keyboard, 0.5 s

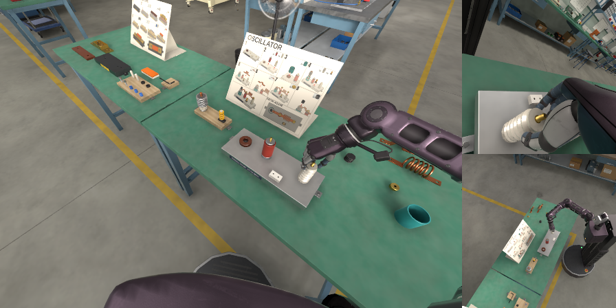R 246 447 282, 0 100 0, -100 0 -9, 23, tips 13 15 104, 13 63 105, 5 37 62, -8 34 55, -18 33 50. Base. Head 11 54. Camera 1398, 0 81 59, 100 0 0

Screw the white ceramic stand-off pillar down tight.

> e19 x19 thumb 4 32 -13 index 5 -29 -15 middle 0 0 -5 ring 0 0 -4 little 0 1 -4
